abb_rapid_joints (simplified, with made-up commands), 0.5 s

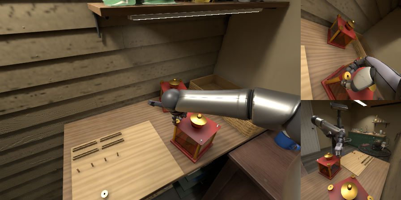R joints 131 30 47 101 -95 -72 103, 550 -130 159, -1 0 -100, 78 -63 -1, 25, tips 12 20 105, 19 56 106, 5 58 105, -8 36 47. Torso joints 737. Base. Camera 137 -3 593, 79 -2 -61, -2 -100 0
MoveAbsJ [131.0,29.5,47.2,100.7,-95.4,-72.4,103.2], v10, fine, tool0;
g_MoveTo 24.6;
Set_thumb [12.4,19.6,104.6];
Set_index [19.5,55.6,105.5];
Set_middle [5.4,58.2,105.2];
Set_ring [-8.4,36.0,46.9];
Set_torso [737.1];
Set_base [0.0,0.0,0.0];

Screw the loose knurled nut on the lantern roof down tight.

MoveAbsJ [126.3,50.0,53.6,101.8,-81.6,-44.6,21.0], v200, fine, tool0;
g_MoveTo 31.4;
Set_thumb [12.4,17.4,104.6];
Set_index [19.4,61.3,105.5];
Set_middle [5.4,60.2,105.1];
Set_ring [-8.3,34.0,54.3];
Set_base [0.0,-0.1,0.0];
